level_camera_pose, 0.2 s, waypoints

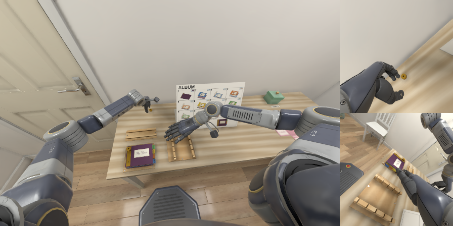R 82 574 294, 0 100 0, -99 0 -13, 30, tips 56 104 75, 27 143 97, 4 153 102, -17 145 98, -40 123 85. L -158 603 534, 0 100 -1, 0 -1 -100, 35, tips 15 -22 125, 24 -71 126, 6 -71 125, -10 -40 66, -21 -39 60. Base. Camera 675, 0 77 63, 100 0 0
R520643324500600500401500487030t500500500i500500500m500500500r500500500l500500500 L461651384500600499500499400035t500500500i500500500m500500500r500500500l500500500 B500500500

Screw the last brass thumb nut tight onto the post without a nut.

L463654393500600500510500400034t500501500i500501500m500501500r500500499
